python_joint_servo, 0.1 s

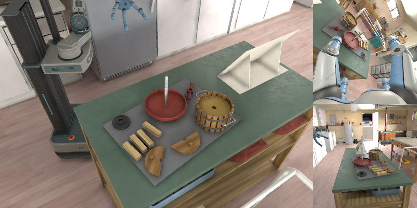R joints -67 53 5 106 82 21 101, 468 -84 1207, 23 -90 -38, -93 -32 19, 160, tips 0 -93 158, 93 0 158, 0 93 158, -93 0 158. Torso joints 582. Base. Camera 566 -1374 1832, 2 70 -71, 100 -4 -1
arm.servo_j([-1.172, 0.922, 0.083, 1.855, 1.427, 0.365, 1.754])
arm.gripper.move(0.160)
arm.move_thumb(0.000, -0.093, 0.158)
arm.move_index(0.093, 0.000, 0.158)
arm.move_middle(0.000, 0.093, 0.158)
arm.move_ring(-0.093, 0.000, 0.158)
torso.move(0.582)
base.move(0.000, 0.000, 0.000)

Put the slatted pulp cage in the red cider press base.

arm.servo_j([-1.170, 0.921, 0.087, 1.851, 1.429, 0.366, 1.753])
base.move(0.043, 0.000, 0.000)
